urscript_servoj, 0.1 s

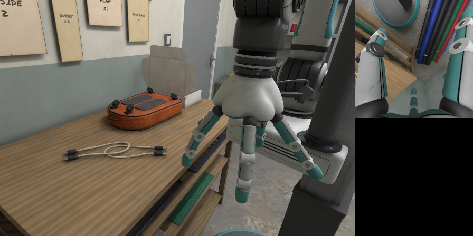R joints -96 3 120 0 57 6, 18 417 248, 0 0 -100, 0 100 0, 158, tips 0 -90 147, 113 -37 129, 53 73 147, -53 73 147, -113 -37 129. Torso joints 730. Base. Camera -124 715 452, 65 -65 -39, -69 -72 5
servoj([-1.6711, 0.0481, 2.0984, -0.0005, 0.9956, 0.1006])
rq_move(0)
set_thumb([0.000, -0.090, 0.147])
set_index([0.113, -0.037, 0.129])
set_middle([0.053, 0.073, 0.147])
set_ring([-0.053, 0.073, 0.147])
set_little([-0.113, -0.037, 0.129])
set_torso([0.730])
set_base([0.000, 0.000, 0.0000])

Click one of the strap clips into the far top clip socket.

servoj([-1.6623, 0.0501, 2.0984, -0.0005, 0.9931, 0.0917])
set_thumb([0.000, -0.088, 0.147])
set_middle([0.052, 0.072, 0.147])
set_ring([-0.052, 0.072, 0.147])
